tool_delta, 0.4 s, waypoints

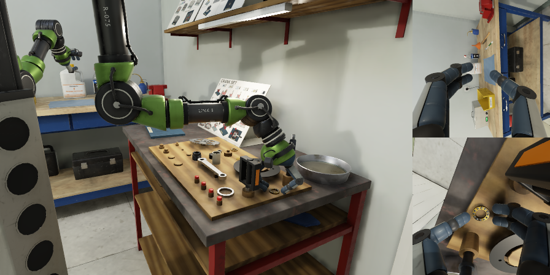R 194 358 638, 0 100 0, -89 0 46, 35, tips 0 -26 130, 12 25 131, -12 25 131. L -649 26 1311, -4 30 95, 1 95 -30, 30, tips 0 24 145, 12 -23 146, -12 -23 146. Base. Camera 1223, 0 30 95, 100 -1 0

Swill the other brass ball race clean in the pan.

R500500502501500500499t500500500i500501501m500500500 L500500500499500501501t500500500i500500500m500500500 B500500501
